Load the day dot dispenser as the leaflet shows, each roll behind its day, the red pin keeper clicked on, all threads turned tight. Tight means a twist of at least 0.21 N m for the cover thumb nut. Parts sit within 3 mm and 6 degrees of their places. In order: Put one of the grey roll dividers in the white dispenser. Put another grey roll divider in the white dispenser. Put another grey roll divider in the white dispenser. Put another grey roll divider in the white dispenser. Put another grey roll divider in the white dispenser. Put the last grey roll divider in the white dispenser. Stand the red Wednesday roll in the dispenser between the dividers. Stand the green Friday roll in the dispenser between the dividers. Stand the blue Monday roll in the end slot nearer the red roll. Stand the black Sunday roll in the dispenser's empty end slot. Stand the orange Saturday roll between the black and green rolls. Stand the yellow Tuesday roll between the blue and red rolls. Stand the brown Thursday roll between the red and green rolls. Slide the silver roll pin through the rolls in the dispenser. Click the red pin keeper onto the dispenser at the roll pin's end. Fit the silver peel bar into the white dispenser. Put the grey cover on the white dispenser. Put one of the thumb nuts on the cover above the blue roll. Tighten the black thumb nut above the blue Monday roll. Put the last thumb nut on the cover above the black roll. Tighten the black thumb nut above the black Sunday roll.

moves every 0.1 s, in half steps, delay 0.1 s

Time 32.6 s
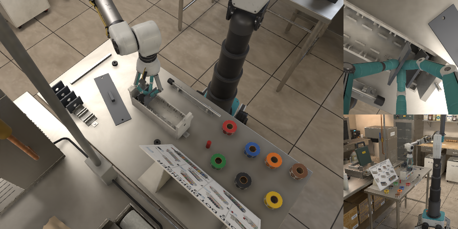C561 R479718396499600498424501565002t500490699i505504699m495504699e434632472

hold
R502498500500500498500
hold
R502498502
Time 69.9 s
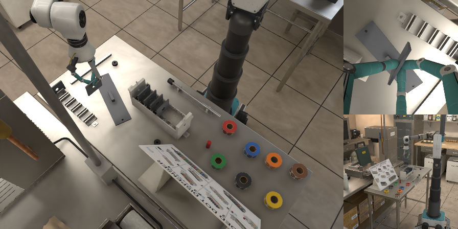C561 R433701395497600497424500565002t500490699i505504699m495504699e431618486

R651498468
R651498468498500502500e503520442
R651498468e505520431
R649496468498500500500e511522422
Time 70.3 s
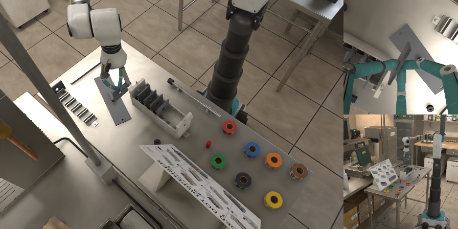C561 R459701389496600496424499565002t500490699i505504699m495504699e432622475

R649498468498500500500e516526414
R649498470
R645500471498500500500
R637502471498500500500
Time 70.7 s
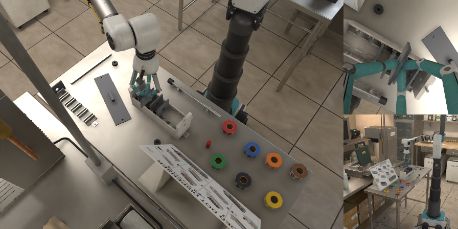C561 R484702383495600495424500565002t500490699i505504699m495504699e435627457

R606524478
R575548485498500500500
R538564494
R516564500
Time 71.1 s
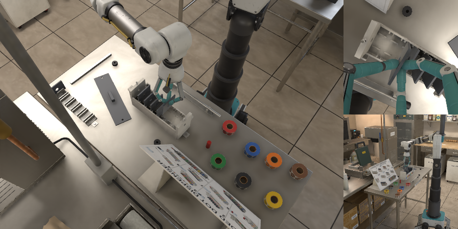C561 R499708379494600494424500565002t500490699i505504699m495504699e440634446

R504544501
hold
R502504500
hold
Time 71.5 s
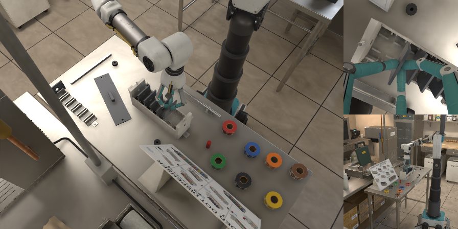C561 R499714379495600494424500565002t500490699i505504699m495504699e441636447

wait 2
R502498502500500502500
R502498502498500500500
R499500504497502497500
R497504505497504495500
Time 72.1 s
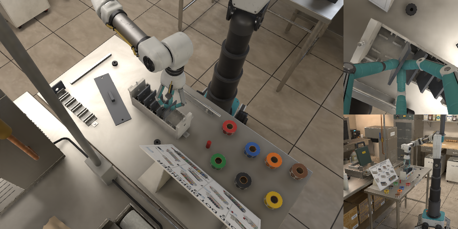C561 R499715379495600493424501565002t500490699i505504699m495504699e441636448

R497510505
R500512502
R504508501500500498500
R505504503502500498500
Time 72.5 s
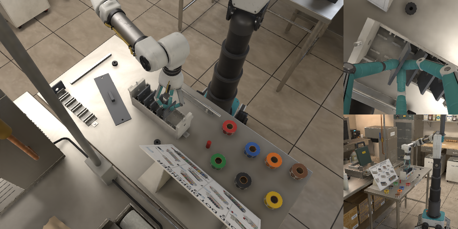C561 R499717379497600492425503566002t500490699i505504699m495504699e440637450

R502502502503500497500
R500504498505500497500t501509497i493493496m508495496
R498506492509500494500
R498506492508500492500
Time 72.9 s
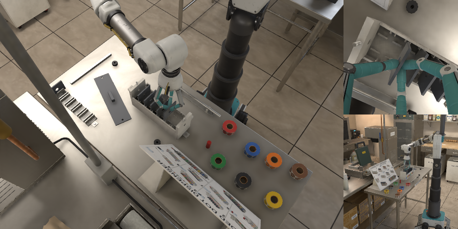C561 R498718379499600495425503566002t500490699i505504699m495504698e441638449

R499504496505500495500
hold
hold
hold
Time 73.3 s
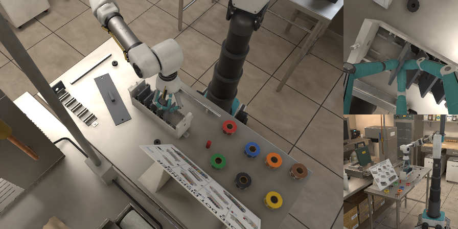C561 R498718379502600497425503566002t500490699i505504699m496504698e441638449

hold
hold
hold
R502500502
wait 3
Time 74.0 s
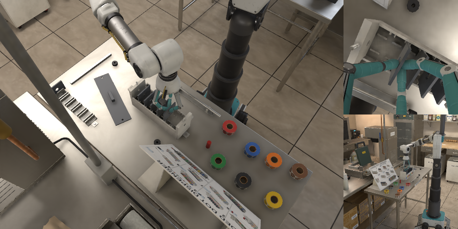C561 R498719379502600497425503566002t500490699i505504699m496504698e441638449

R502508500
R502516500502500500500
R502516500
R502508502
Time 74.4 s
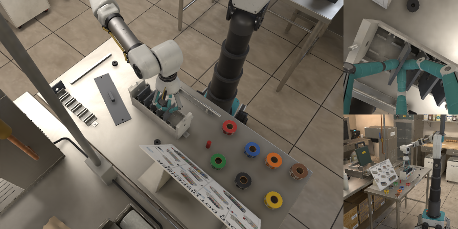C561 R498721379502600498425503566002t500490699i505504699m496504698e441639449

hold
R502498502
hold
hold
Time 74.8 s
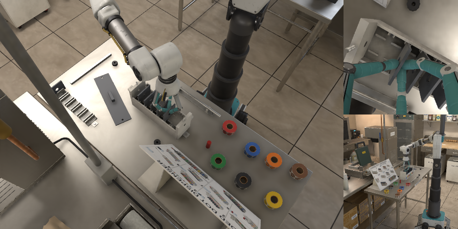C561 R498721379502600498425503566002t500490699i505504699m496504698e441639449

hold
hold
R504496499
hold
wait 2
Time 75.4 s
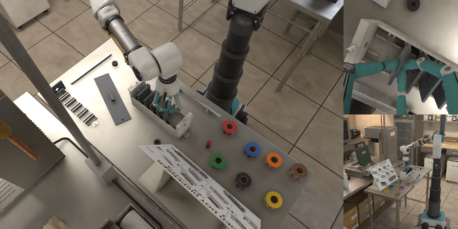C561 R498721379502600498425503566002t500490699i505504699m496504698e441639449

Rt501507498i495494498m506496498
Rt500502499i498498499m502499499
Rt500499500i501500500m499500500
Rt500499500i501501500m499500500
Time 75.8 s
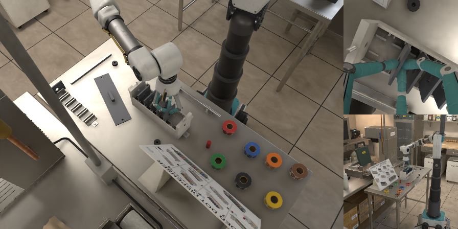C561 R498721379502600498425503566004t500489700i506504699m495505699e442639449

Rt500498500i502501500m498501500
Rt500498500i502501500m498501500
Rt500495500i506503500m494503500
Rt500495500i507503500m493503500
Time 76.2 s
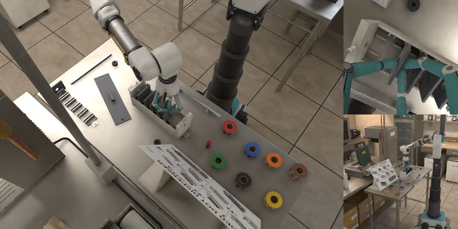C561 R498721379502600498425503566011t500486700i509506699m492506699e442639449

R502498502t500497500m494502501
Ri503501500m496501501
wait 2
R502494502
R498470502500504500500
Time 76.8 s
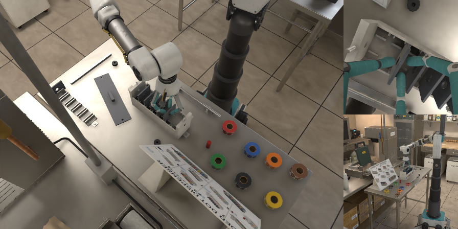C561 R498721379502600498425503566021t500483700i515508700m485509700e441639449

R489446505500512500500
R459446511500532500500
R427466523500554500500
R402484528500574500500
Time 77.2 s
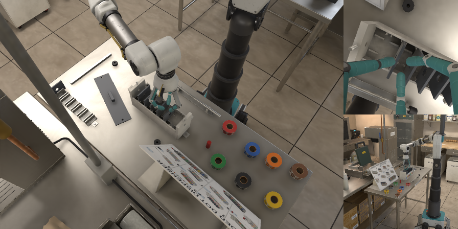C561 R494714380502600498433503574021t500483700i515508700m485509700e438635454

R391492533500582500500
R388496531502586498500
R386496532502586498500
R386496530500586500500
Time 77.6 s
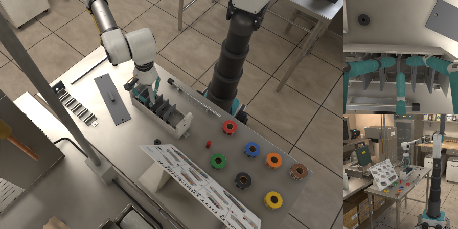C561 R474713386502600497477503597021t500483700i515508700m485509700e434632469

R388496531500586500500
R388496531500586500500e490472564
R388498531502586500500
R386496532502586500500
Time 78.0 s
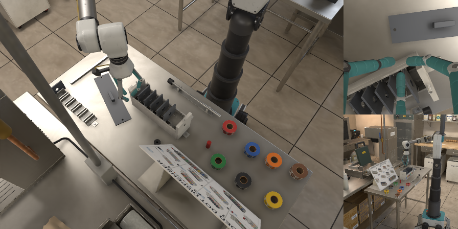C561 R454713391501600497529503596021t500483700i515508700m485509700e433628480

R386496532500586500500
R386496532500586500500
R388496531500586500500
R388496529500586502500
